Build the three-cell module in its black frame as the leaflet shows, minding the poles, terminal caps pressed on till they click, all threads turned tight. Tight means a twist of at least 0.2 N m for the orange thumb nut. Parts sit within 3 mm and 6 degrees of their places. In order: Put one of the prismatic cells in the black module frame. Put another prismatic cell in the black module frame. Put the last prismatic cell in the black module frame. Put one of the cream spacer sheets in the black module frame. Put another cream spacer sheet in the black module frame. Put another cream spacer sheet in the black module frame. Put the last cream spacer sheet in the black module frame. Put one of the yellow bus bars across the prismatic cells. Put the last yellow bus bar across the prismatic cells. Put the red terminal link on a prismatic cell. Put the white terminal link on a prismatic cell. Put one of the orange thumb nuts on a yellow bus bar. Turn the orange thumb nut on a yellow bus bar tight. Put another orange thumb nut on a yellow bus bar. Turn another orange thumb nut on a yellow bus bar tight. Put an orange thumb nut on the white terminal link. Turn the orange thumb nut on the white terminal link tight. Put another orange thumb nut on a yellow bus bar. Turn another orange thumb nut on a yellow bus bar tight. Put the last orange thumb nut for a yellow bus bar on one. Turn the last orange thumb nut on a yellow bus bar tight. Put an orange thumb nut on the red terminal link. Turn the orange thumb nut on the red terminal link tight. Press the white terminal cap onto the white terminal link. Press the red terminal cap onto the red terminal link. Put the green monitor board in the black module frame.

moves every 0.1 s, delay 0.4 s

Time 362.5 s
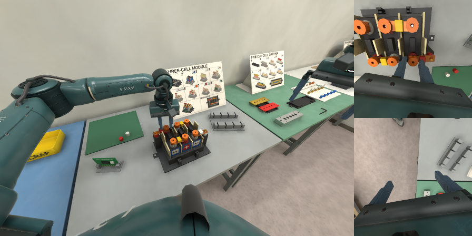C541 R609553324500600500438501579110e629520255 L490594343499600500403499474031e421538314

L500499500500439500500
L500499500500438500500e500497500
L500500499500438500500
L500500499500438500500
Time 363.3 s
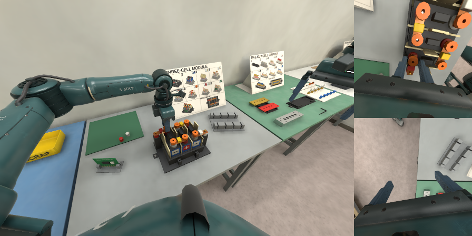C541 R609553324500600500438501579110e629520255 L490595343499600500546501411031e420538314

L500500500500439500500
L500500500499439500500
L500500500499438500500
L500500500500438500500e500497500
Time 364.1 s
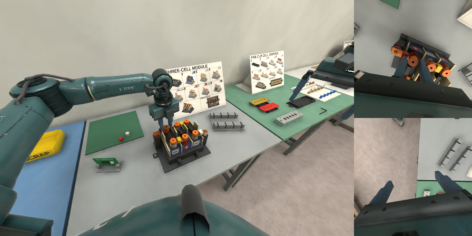C541 R609553324500600500438501579110e629520255 L490594343499600500577501564031e420538314

hold
hold
L500500500500504500500
L500500500500525500490
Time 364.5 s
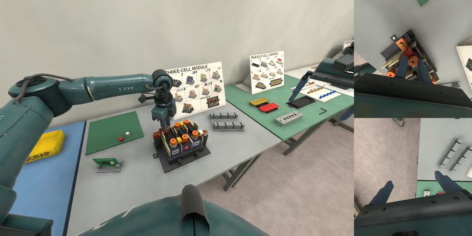C541 R609553324500600500438501579110e629520255 L490595343500600500542500591026e420538314

L500500500500548500500
L500500500500560500500
L500500500500561500500
L500500500500562500500
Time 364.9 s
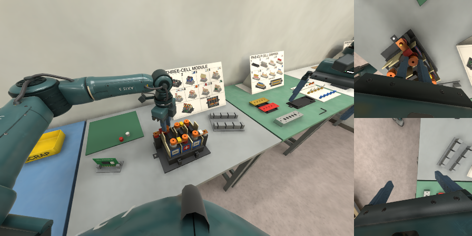C541 R609553324500600500438501579110e629520255 L490595343500600500547500588025e420538314

L500500500500562500500
L500500500500561500500
L500500500500561499500
L500500500500562499500
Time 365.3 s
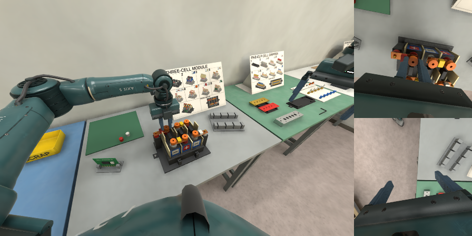C541 R609553324500600500438501579110e629520255 L490595343499600500597501523025e420538314

Re499500500 L500500500500562499500e500498500
L501500500500562499500
L501500500500562499500
L501500500500562500500
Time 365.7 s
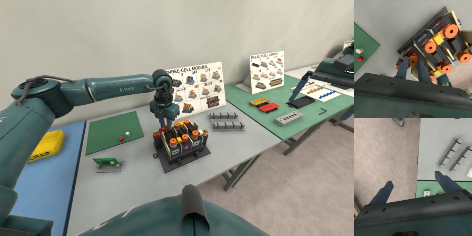C541 R609553324500600500438501579110e629520255 L490595343499600500579501439025e420539314

L501500500499561500500
L501500500499561500500
L501500500499562500500
L501500499500562500500
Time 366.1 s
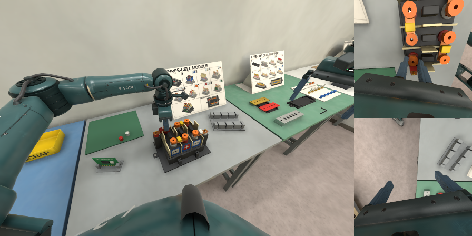C541 R609552324500600500438501579110e629519255 L490594343499600501501501400025e420538314

L500501499500562500500
L500501499499562500500e501499500
L500501499499557500500
L500501499500537500500
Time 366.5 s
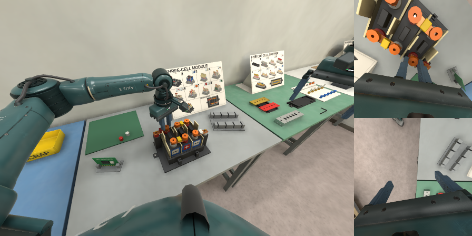C541 R609552324500600500438501579110e629519255 L490594343499600500423500436025e420538314

L500500499500515500510
L500500499499503500506
hold
hold
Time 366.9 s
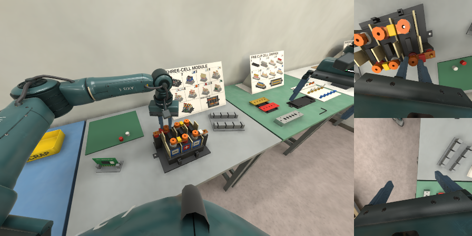C541 R609553324500600500438501579110e629519255 L490594343499600500401499514025e420538314

hold
hold
L500500501500475500500
L500500501500450500500
L500500500500439500500
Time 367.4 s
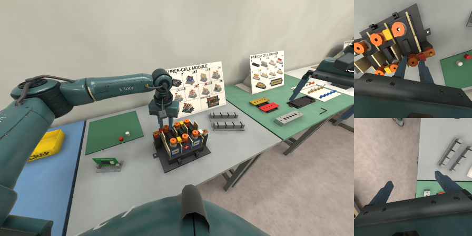C541 R609553324500600500438501579110e629519255 L490594343499600500402500520031e420539314

L500500500500439501500
L500500500500439501500e501497500
Re500503502 L500500500500439500500
L500500500500438500500
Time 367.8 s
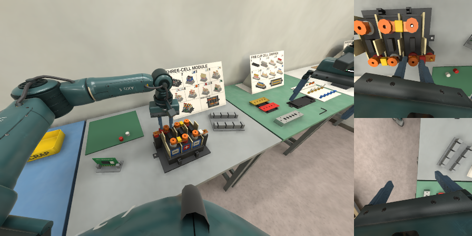C541 R609553324500600500438501579110e629519255 L490594343500600500403500475031e420539314

L500500500500438500500
L500499500500438500500
L500499500500439500500e498497499
L500500500500439500500
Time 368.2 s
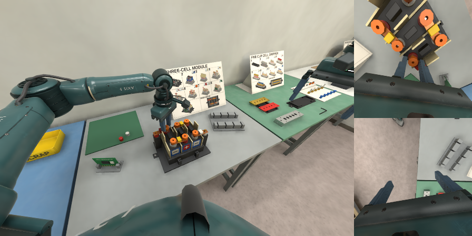C541 R609553324500600500438501579110e629519255 L490594343499600500458500409031e420538314

L500500500500439500500
L500500500500438500500
L500500500500438500500
L500500500500439500500
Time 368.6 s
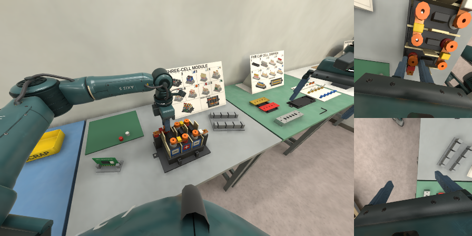C541 R609552324500600500438501579110e629520255 L490594343499600500544500410031e420538314

L500500500500439500500e500498500
L500500500499438500500
L500500500499439500500
L500500500500438500500
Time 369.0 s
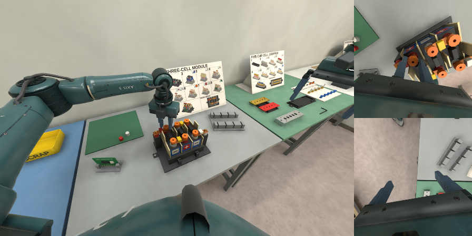C541 R609552324500600500438501579110e629520255 L490594343499600500598501478031e420537314

L500500500500443501500
L500500500500464500500e500497500
L500500500500485500486
hold
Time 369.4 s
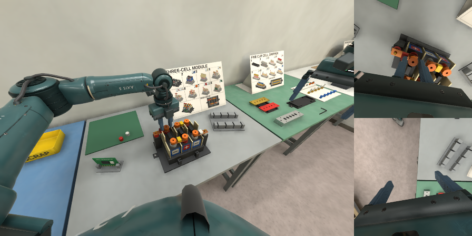C541 R609553324500600500438501579110e629520255 L490594343500600500578501562031e420537314

hold
hold
L500500500500505500500
L500500500500525500500
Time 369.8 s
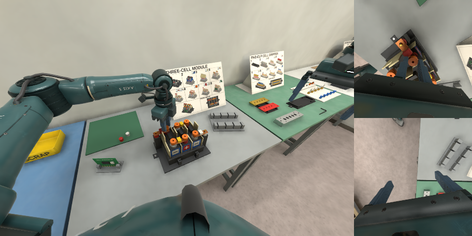C541 R609553324500600500438501579110e629520255 L490594343499600500544500590026e420537314

L500500500500547500500
L500500500500559500500
L500500500500562500500
L500500500500562500500
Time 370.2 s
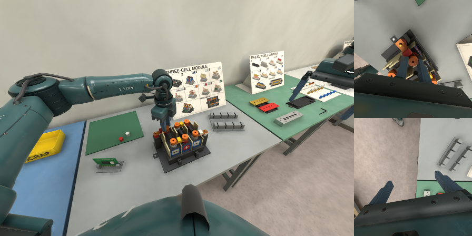C541 R609553324500600500438501579110e629520255 L490594343499600500550500587025e420537314

L500500500500562500500
L500501500500561500500
L500501500500562500500
L500501500500562500500
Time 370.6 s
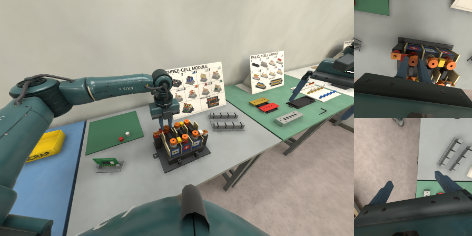C541 R609553324500600500438501579110e629520255 L490594343499600500598500520025e420538314

L500501500500562500500
L500501500500561499500
Re499500500 L500501500500562499500e500498500
L500501500500562500500
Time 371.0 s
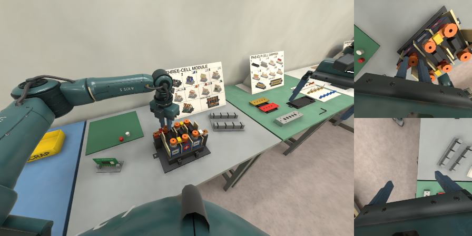C541 R609553324500600500438501579110e629520255 L490594343499600500577501437025e420539314

L500501500500561500500
L500501500499562500500
L500501500499561500500
L500501500500561500500
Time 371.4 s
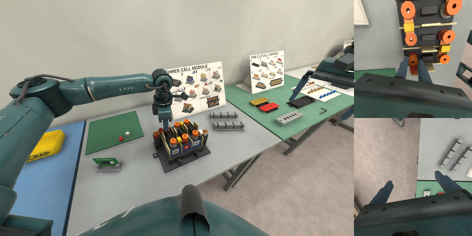C541 R609553324500600500438501579110e629519255 L490594343499600500499500400025e420538314

L500501500500562500500
L500501500500562500500
L500501500500558500500
L500501500500537500500
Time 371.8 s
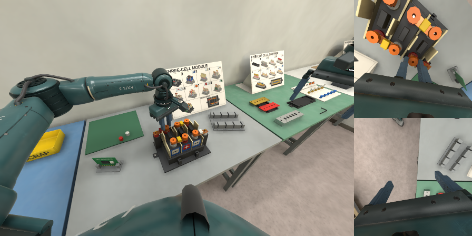C541 R609552324500600500438501579110e629519255 L490594343499600500422500437025e420538314

L500500500500514500510
L500500500500503500506
hold
hold
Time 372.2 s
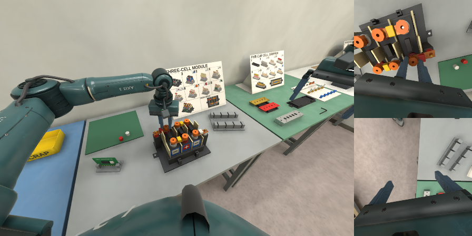C541 R609552324500600500438501579110e629519255 L490594343499600500401499517025e420539314

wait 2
L500500500500475500500e500497500
L500500500499450500500
L500500500499439500500
L500501500500440500500
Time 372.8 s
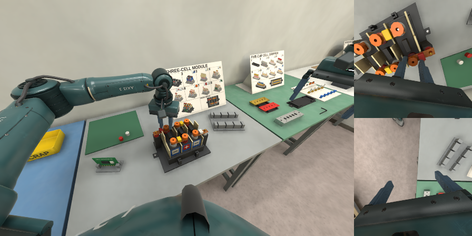C541 R609552324500600500438501579110e629519255 L490594343499600500403499522031e420539314

L500500500500439500500
L500500500500439500500e501498500
Re500504502 L500500500500439500500
L500500500500439500500
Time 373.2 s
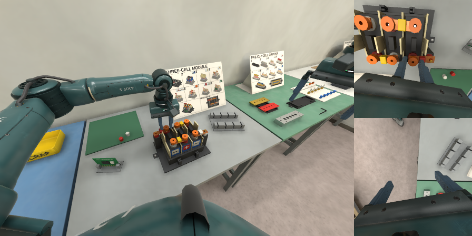C541 R609553324500600500438501579110e629519255 L490594343499600499406499467031e420539314

L500500500499438500500
L500500500499439500500e501495500
L500500500500439500500
L500499500500440500500
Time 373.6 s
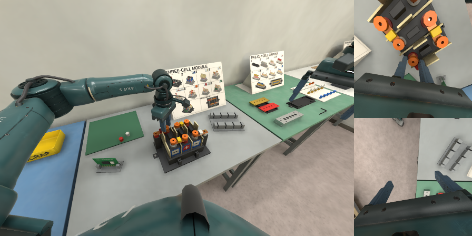C541 R609553324500600500438501579110e629520255 L490594343499600500465500406031e420538314

L500500500500439500500
L500500500500439501500
L500500500499440501500
L500500500499440500500
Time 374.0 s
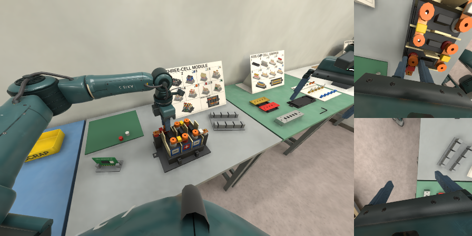C541 R609552324500600500438501579110e629520255 L490593343499600500551500414031e420536314

L500500500500439500500
L500500500500438500500
L500500500500439500500
L500500500500444500500
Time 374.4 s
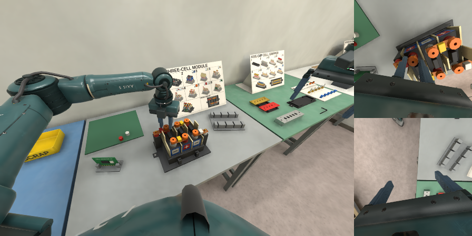C541 R609552324500600500438501579110e629520256 L490593343499600500599501485031e420536314

L500500500500464500500
L500500500499486500486
hold
hold
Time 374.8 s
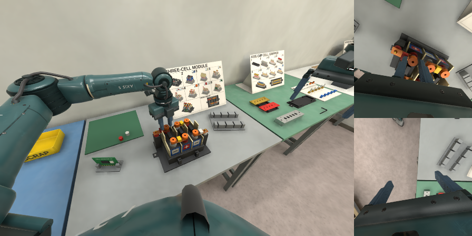C541 R609552324500600500438501579110e629520256 L490593343500600500574500567031e420537314

hold
L500500500500504500500
L500500500501525500500
L500501500501548500490
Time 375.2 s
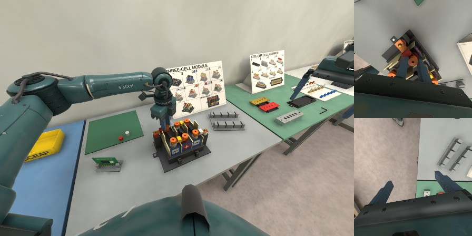C541 R609552324500600500438501579110e629520256 L490593343500600500549501587024e420537314

L500501500500559500500e500499500
L500501500500561500500
L500501500500562500500
L500501500500561500500
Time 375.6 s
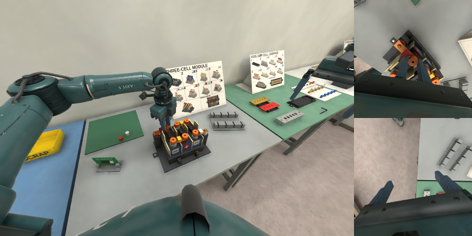C541 R609552324500600500438501579110e629520255 L490593343500600500561500579024e420537314

L500501500500562499500
L500501500500562499500
L500501500500561499500
L500501500500562500500
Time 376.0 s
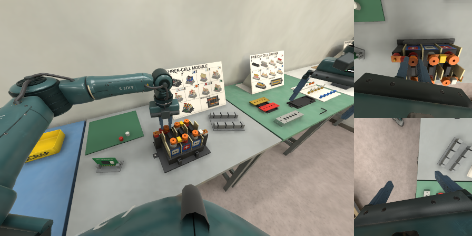C541 R609553324500600500438501579110e629520255 L490594343499600500600501504024e420537314

L500501500500562500500e500499500
L500501500500561499500
L500501500500562499500
L500501500500561500500
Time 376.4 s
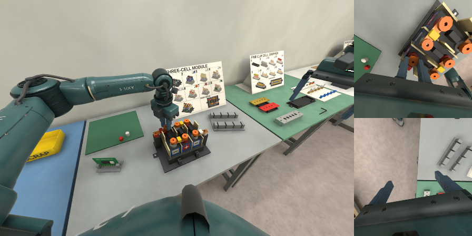C541 R609553324500600500438501579110e629520255 L490594343499600500566501425024e420538314

L500501500500561500500
L500501500500563500500
L500501500500562500500
L500501500500562500500
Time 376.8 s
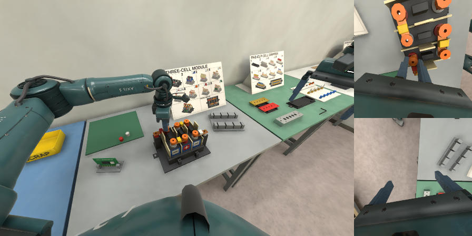C541 R609553324500600500438501579110e629520255 L490595343500600501483500402024e420539314

L500501500500562500500
L500501500500558500500
L500501500500538500500
L500501500500514500510
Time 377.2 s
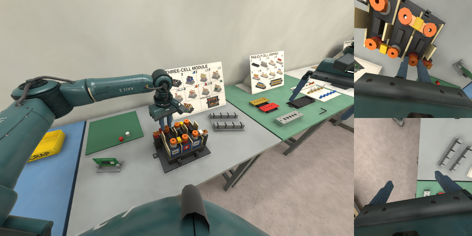C541 R609553324500600500438501579110e629520255 L490595343500600500413500451024e420539314

L500501500500502500508
hold
hold
hold
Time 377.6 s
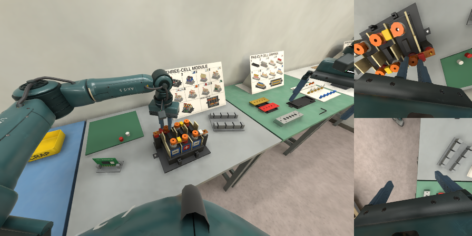C541 R609553324500600500438501579110e629520255 L490595343499600500403499525024e420540314

hold
L500501501500476500500e500497501
L500501501500451500500
L500501500499440500500
L500501499499440500500
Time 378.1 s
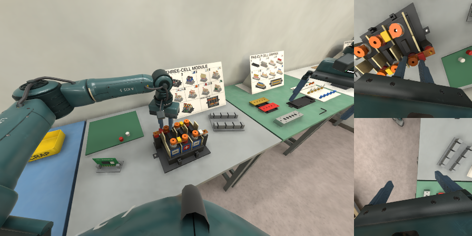C541 R609553324500600500438501579110e629520255 L490595343499600500404499527032e420540314

L500501500500439500500
L500501500500440500500
Re499500500 L500500499500440500500e499497500
L500500499500440500500
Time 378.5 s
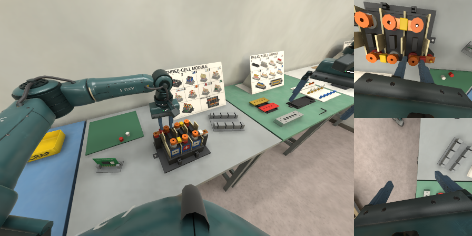C541 R609553324500600500438501579110e629520255 L490595343499600500407499462031e420539314

L501500500500440499500
L501500501500440499500
L500500501500439500500
L500500500500439500500
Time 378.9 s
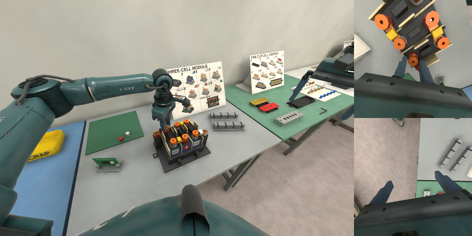C541 R609553324500600500438501579110e629519255 L490594343499600500469500405032e421538314

L500500500500441500500
L500500500500440500500e500497500
L500500500499440500500
L500500498499440500500
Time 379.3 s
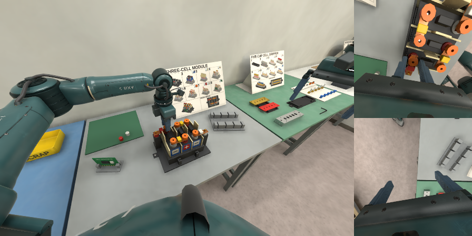C541 R609552324500600500438501579110e629519255 L490594343499600500553500415032e420538314

L499501497499440501500
L499501500499440500500
L500501500499440500500e501496500
L500500500500444500500
